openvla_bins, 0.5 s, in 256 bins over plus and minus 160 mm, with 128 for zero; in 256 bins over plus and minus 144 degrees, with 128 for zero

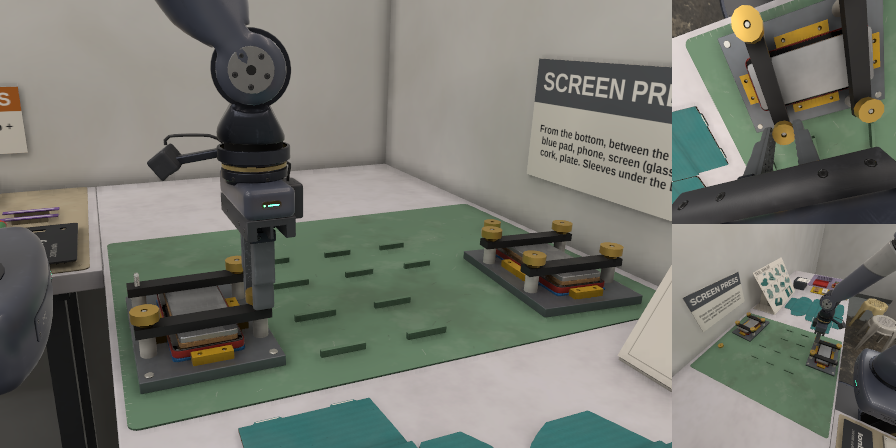R -80 68 616, -1 95 31, -38 -29 88, 25. Base. Camera 320, 1 -95 -31

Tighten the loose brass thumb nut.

128 128 128 128 75 111 94 128 128 128
